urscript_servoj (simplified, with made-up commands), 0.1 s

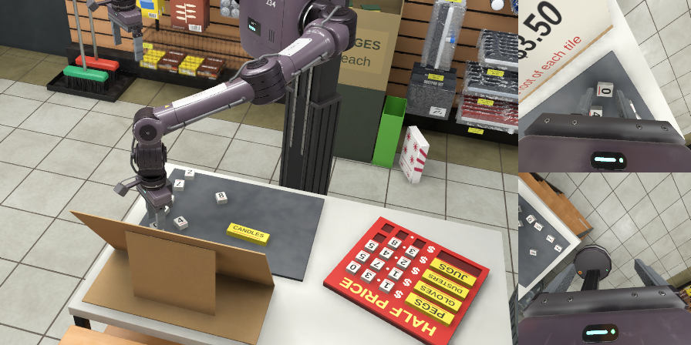R joints -38 142 53 107 -77 36 150, 463 -203 331, 0 0 -100, 0 -100 0, 110. L joints 84 14 -110 43 -71 11 -63, 627 183 49, 0 0 -100, -8 -100 0, 41. Torso joints 775. Base. Camera 1156 1171 1084, -52 -59 -62, -77 63 5
right: servoj([-0.6714, 2.4860, 0.9188, 1.8688, -1.3431, 0.6333, 2.6252])
right: rq_move(0)
left: servoj([1.4705, 0.2435, -1.9123, 0.7420, -1.2415, 0.1931, -1.0998])
left: rq_move(160)
set_torso([0.775])
set_base([0.000, 0.000, 0.0000])

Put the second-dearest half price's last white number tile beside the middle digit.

left: servoj([1.4500, 0.2337, -1.9209, 0.7155, -1.2239, 0.1964, -1.1101])
set_base([0.000, 0.000, -0.0002])
